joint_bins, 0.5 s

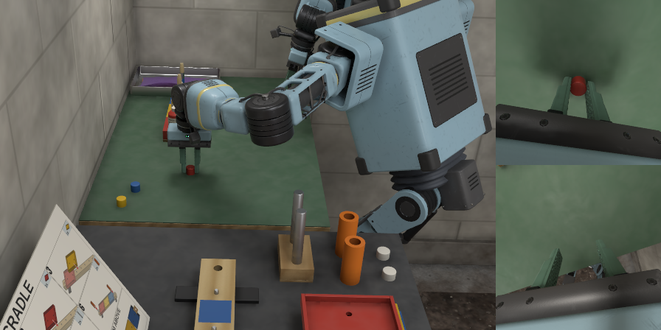R joints 120 -9 -85 111 -100 92 -95, 300 141 141, 21 15 -97, 57 -82 0, 54. L joints 123 107 -109 119 -98 80 -34, 292 540 18, -1 0 -100, 73 69 0, 23. Torso joints 409. Base. Camera -816 1535 898, 58 -64 -50, -73 -68 3

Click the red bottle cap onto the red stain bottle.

128 128 128 128 128 128 128 126 129 129 134 130 131 135 128 0 128 128 128 128
